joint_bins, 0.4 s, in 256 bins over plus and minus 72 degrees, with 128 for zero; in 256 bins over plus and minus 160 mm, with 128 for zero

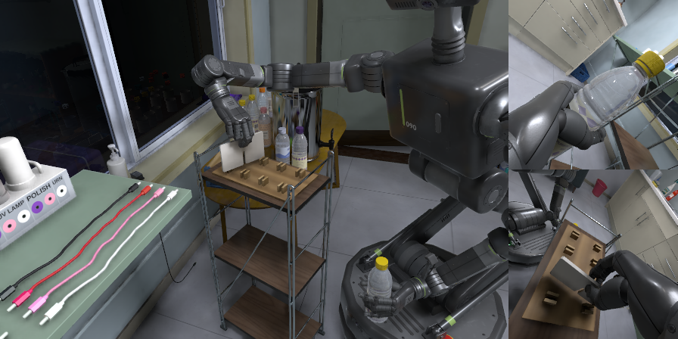R joints 88 56 -55 84 116 -101 -76, 508 -298 814, 0 2 -100, -32 95 2, 0, tips 18 44 121, 23 61 123, 5 59 121, -10 41 66, -22 39 59. L joints -11 1 -28 60 23 62 64, 292 48 433, 74 -67 -1, -67 -74 -3, 27, tips 16 -21 124, 24 -75 128, 4 -51 115, -12 -51 117, -28 -91 108. Torso joints 112. Base. Camera 820 601 1278, -31 -80 -51, -92 39 -6

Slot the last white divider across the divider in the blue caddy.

136 128 126 127 131 125 131 0 128 128 128 128 128 128 128 128 128 128 128 128 128 128 128 128 128 128 129 128 128 128 32 128 128 128 128 128 128 128 128 128 128 128 128 128 128 128 127 128 128 128
